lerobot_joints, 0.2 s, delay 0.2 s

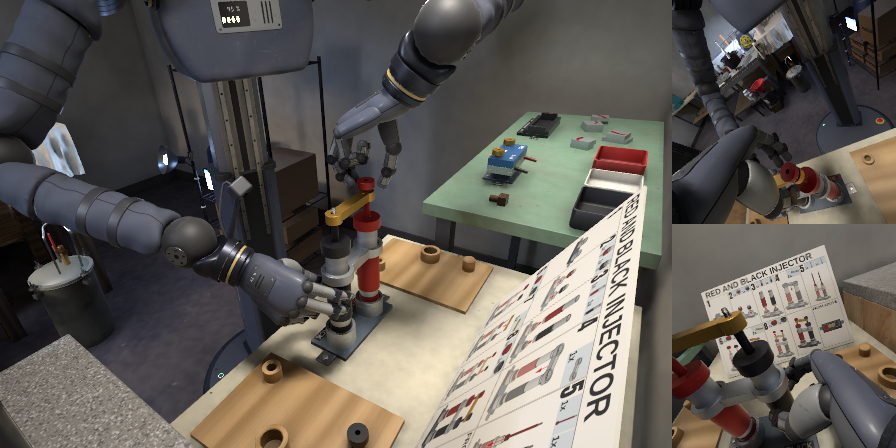R joints 19 40 -60 95 41 -10 64, 462 -41 105, -3 82 -57, 100 4 0, 30, tips 15 25 124, 24 70 125, 7 69 124, -10 43 56, -22 42 51. L joints 83 27 -98 90 121 -75 -88, 429 44 258, 0 1 -100, 80 60 0, 32, tips 15 -24 124, 24 -71 125, 6 -70 125, -10 -40 62, -22 -40 55. Torso joints 838. Base. Camera 883 -253 475, -78 41 -47, 49 87 -6
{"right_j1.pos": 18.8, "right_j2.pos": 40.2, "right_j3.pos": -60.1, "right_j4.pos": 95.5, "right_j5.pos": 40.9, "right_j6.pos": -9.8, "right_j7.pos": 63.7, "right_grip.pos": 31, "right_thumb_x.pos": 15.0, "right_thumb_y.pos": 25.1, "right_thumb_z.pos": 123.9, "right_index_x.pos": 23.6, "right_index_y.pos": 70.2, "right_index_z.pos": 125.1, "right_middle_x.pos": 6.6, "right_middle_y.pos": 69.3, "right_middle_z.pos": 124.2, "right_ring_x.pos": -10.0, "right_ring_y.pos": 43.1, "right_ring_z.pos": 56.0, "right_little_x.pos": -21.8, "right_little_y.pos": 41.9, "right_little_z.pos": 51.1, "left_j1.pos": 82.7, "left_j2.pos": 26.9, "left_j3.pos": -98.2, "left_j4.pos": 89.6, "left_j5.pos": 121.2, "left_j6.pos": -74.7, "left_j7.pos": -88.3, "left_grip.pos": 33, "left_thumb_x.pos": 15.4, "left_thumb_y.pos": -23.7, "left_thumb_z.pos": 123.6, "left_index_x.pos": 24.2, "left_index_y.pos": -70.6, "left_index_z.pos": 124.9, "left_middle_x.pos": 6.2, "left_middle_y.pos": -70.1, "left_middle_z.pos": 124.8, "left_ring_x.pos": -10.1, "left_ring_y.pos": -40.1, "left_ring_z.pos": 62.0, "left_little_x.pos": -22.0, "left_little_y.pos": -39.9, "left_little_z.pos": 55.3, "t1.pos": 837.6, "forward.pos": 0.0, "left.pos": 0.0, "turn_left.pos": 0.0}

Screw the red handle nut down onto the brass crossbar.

{"right_j1.pos": 18.9, "right_j2.pos": 40.0, "right_j3.pos": -60.4, "right_j4.pos": 95.0, "right_j5.pos": 41.0, "right_j6.pos": -9.6, "right_j7.pos": 63.5, "right_grip.pos": 16, "right_thumb_x.pos": 17.0, "right_thumb_y.pos": 59.3, "right_thumb_z.pos": 110.8, "right_index_x.pos": 21.5, "right_index_y.pos": 50.9, "right_index_z.pos": 119.1, "right_middle_x.pos": 5.3, "right_middle_y.pos": 52.7, "right_middle_z.pos": 117.6, "right_ring_x.pos": -9.9, "right_ring_y.pos": 42.6, "right_ring_z.pos": 56.0, "right_little_x.pos": -21.2, "right_little_y.pos": 41.0, "right_little_z.pos": 51.7, "left_j1.pos": 87.0, "left_j2.pos": 39.3, "left_j3.pos": -105.2, "left_j4.pos": 107.8, "left_j5.pos": 106.2, "left_j6.pos": -43.7, "left_j7.pos": -40.5, "left_grip.pos": 33, "left_thumb_x.pos": 15.4, "left_thumb_y.pos": -22.8, "left_thumb_z.pos": 124.6, "left_index_x.pos": 24.1, "left_index_y.pos": -70.3, "left_index_z.pos": 124.9, "left_middle_x.pos": 6.2, "left_middle_y.pos": -70.6, "left_middle_z.pos": 124.8, "left_ring_x.pos": -10.1, "left_ring_y.pos": -41.1, "left_ring_z.pos": 65.0, "left_little_x.pos": -21.2, "left_little_y.pos": -38.9, "left_little_z.pos": 59.5, "t1.pos": 837.1, "forward.pos": 0.0, "left.pos": 0.0, "turn_left.pos": 0.0}
